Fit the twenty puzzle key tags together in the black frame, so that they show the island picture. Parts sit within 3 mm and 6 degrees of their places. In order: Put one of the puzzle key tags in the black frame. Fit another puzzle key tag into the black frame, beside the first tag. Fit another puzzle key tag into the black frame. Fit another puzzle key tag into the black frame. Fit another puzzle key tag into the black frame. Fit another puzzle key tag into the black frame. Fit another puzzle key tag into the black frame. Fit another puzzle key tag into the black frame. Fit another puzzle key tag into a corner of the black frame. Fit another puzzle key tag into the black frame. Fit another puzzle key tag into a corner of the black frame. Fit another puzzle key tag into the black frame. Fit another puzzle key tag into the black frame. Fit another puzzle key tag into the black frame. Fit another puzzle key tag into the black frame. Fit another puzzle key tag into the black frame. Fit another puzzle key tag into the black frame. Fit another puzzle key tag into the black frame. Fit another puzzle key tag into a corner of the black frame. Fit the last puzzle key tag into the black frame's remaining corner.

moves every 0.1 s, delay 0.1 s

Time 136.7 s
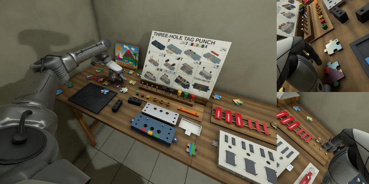C542 R645583271500600500534500594104t509490633i525612635m507613635r489613631e633515162 L466630420500600500406500534031t514482622i517417624m507453580r489456571e416565351 E528542

L500506498
L500502499
hold
hold
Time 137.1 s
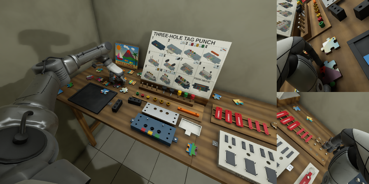C542 R645583271500600500534500594104t509490633i525612635m507613635r489613631e633515162 L466633419500600500406500534031t514482622i517417624m507453580r489456571e416567351 E528542

Lt500498500i500502500
Lt501494500i500505500
hold
Li501505500
Li500505500
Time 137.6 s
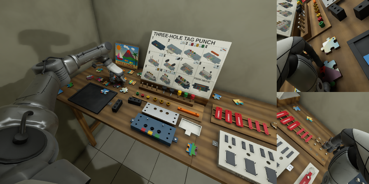C542 R645583271500600500534500594104t509490633i525612635m507613635r489613631e633515162 L466633419500600500406500534024t515477622i517421624m507453580r489456571e416567351 E528542

Lt501497500i501505500
Lt500501500i500501500
Lt500497500i500503499m500500499r500500499
Lt500496499i500504498m500500497r500500497
